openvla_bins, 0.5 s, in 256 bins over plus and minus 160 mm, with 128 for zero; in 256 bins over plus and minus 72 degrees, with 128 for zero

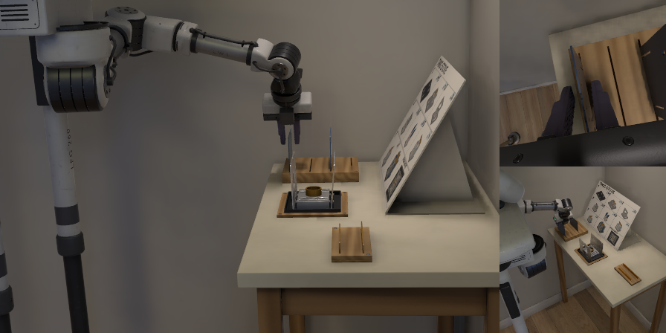R 96 -67 1978, 9 74 67, 99 -2 -12, 22. Base. Camera 495, -5 -97 -24

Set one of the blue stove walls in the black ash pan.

128 129 129 128 128 128 0 128 128 128
